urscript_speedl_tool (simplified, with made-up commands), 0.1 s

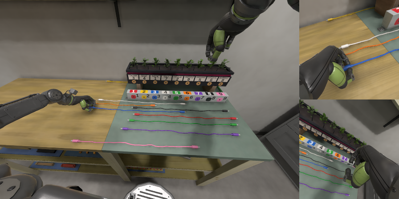R 211 137 359, 0 100 0, 20 0 98, 8, tips 17 30 106, 18 64 107, 6 44 74, -10 40 66, -22 39 60. L -368 493 447, 43 90 -10, -4 -10 -99, 2, tips 18 -34 106, 19 -57 108, 6 -44 67, -10 -40 60, -21 -40 54. Base. Camera 505, 0 68 74, 100 0 0

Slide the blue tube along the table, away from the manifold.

right: speedl(in_tool([0.000, 0.000, 0.000, 0.00, 0.00, 0.00]), a=5)
right: rq_move(232)
right: set_thumb([0.000, 0.000, 0.000])
right: set_index([0.000, 0.000, 0.000])
right: set_middle([0.000, 0.000, 0.000])
right: set_ring([0.000, 0.000, 0.000])
right: set_little([0.000, 0.000, 0.000])
left: speedl(in_tool([-0.178, 0.002, -0.083, 0.00, 0.00, 0.00]), a=5)
left: rq_move(255)
left: set_thumb([0.000, 0.000, 0.000])
left: set_index([0.000, 0.000, 0.000])
left: set_middle([0.000, 0.000, -0.009])
left: set_ring([0.001, -0.004, -0.011])
left: set_little([0.000, 0.000, 0.000])
set_base([0.000, 0.000, 0.00])
